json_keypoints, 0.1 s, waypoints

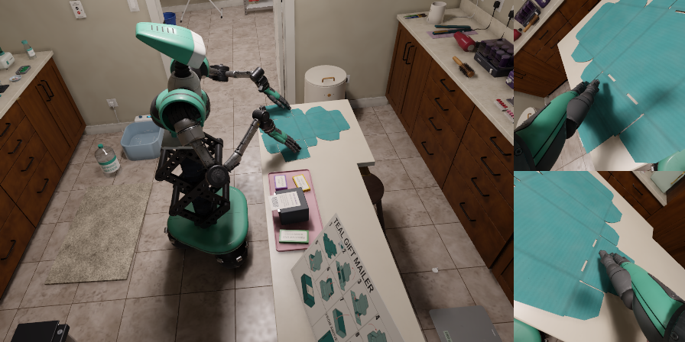R 433 -162 891, -21 1 -98, 98 0 -21, 31, tips 56 104 74, 27 143 97, 4 156 98, -18 145 97, -40 123 85. L 435 173 894, -22 -1 -98, -98 0 22, 29, tips 55 -104 74, 27 -143 96, 4 -152 103, -18 -145 97, -40 -123 85. Base. Camera 350 -1490 2007, -1 73 -68, 99 -6 -8
{"right": {"points": [457.3, -162.3, 1008.4, 407.9, -161.5, 896.1, 457.4, -161.7, 885.7], "thumb": [55.6, 104.2, 73.9], "index": [26.6, 143.2, 96.9], "middle": [4.2, 156.2, 98.1], "ring": [-17.7, 145.1, 97.3], "little": [-40.1, 122.6, 85.1]}, "left": {"points": [461.3, 173.6, 1011.2, 411.0, 172.5, 899.5, 459.0, 172.7, 888.7], "thumb": [55.3, -103.6, 74.0], "index": [26.9, -143.4, 96.3], "middle": [4.2, -152.2, 103.3], "ring": [-17.6, -144.8, 97.4], "little": [-40.3, -123.2, 85.0]}, "base": [0.0, 0.0, 0.000]}

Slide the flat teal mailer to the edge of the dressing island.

{"right": {"points": [454.7, -163.1, 1007.4, 404.4, -162.6, 895.7, 452.5, -162.8, 884.9], "thumb": [55.7, 104.7, 74.2], "index": [26.3, 143.3, 97.1], "middle": [4.4, 153.4, 99.9], "ring": [-17.4, 144.7, 97.9], "little": [-40.1, 122.5, 84.7]}, "left": {"points": [457.8, 174.8, 1011.3, 406.5, 173.9, 900.1, 454.1, 174.0, 888.8], "thumb": [54.9, -104.0, 74.2], "index": [26.9, -143.8, 95.9], "middle": [4.3, -150.0, 106.0], "ring": [-17.9, -144.5, 97.4], "little": [-40.4, -123.3, 84.9]}, "base": [0.0, 0.5, 0.000]}
